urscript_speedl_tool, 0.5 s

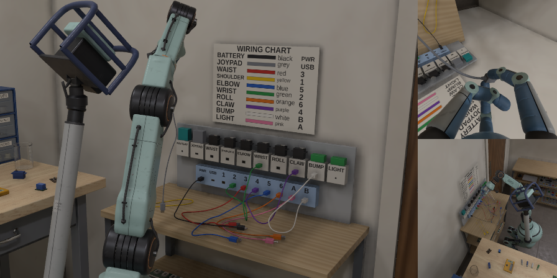R -145 136 1722, -25 66 71, -21 -75 63, 20, tips 0 28 101, 12 2 142, -14 3 143. Base. Camera 652, 0 22 98, 100 -1 0

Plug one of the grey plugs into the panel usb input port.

speedl(in_tool([-0.004, 0.040, -0.033, -0.08, 0.00, -0.01]), a=5)
rq_move(245)
set_thumb([0.000, 0.000, 0.000])
set_index([0.000, 0.000, 0.000])
set_middle([0.000, 0.000, 0.000])
set_base([0.000, 0.000, 0.000])
